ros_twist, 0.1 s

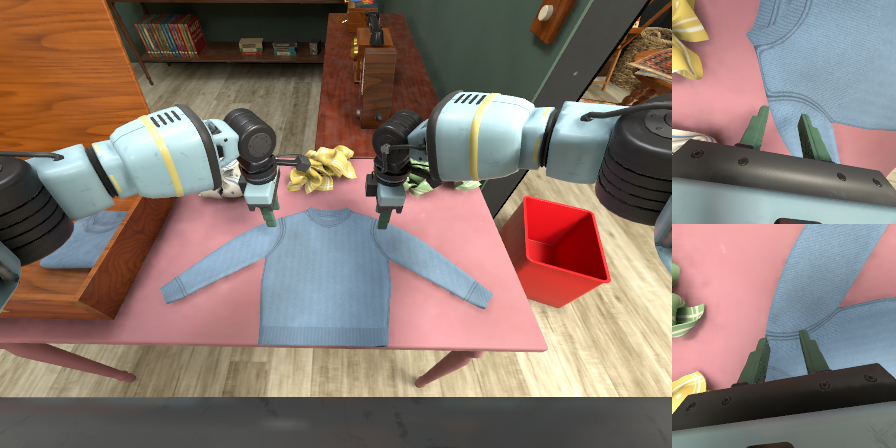R 586 -105 51, -1 1 -100, -100 1 1, 40. L 591 145 52, 1 -1 -100, -100 1 -1, 40. Base. Head 0 52. Camera 184 0 535, 62 0 -79, 0 -100 0

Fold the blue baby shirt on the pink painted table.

right_twist: {linear: {x: 0.008, y: -0.013, z: -0.071}, angular: {x: 0.00, y: 0.00, z: 0.00}}
right_gripper: {position: 0.040}
left_twist: {linear: {x: 0.005, y: -0.014, z: -0.060}, angular: {x: 0.00, y: 0.00, z: 0.00}}
left_gripper: {position: 0.040}
cmd_vel: {linear: {x: 0.000, y: 0.000}, angular: {z: 0.00}}
head: {pan: 0.00, tilt: 0.00}
